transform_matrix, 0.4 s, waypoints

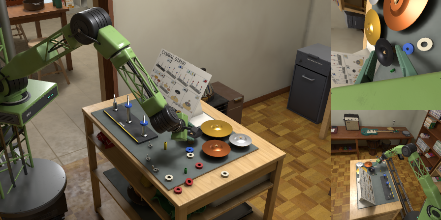R 1022 -63 855, 33 69 -64, 15 -71 -69, 48. Base. Camera 1316 -1473 1805, -25 83 -50, 96 29 0
matrix: 0.933 0.150 0.327 1.022 -0.128 -0.711 0.691 -0.063 0.336 -0.687 -0.644 0.855; gripper: 0.048
base: 0.000 0.000 0.000

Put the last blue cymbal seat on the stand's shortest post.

matrix: 0.765 0.641 0.062 1.017 0.503 -0.655 0.564 -0.065 0.402 -0.401 -0.823 0.844
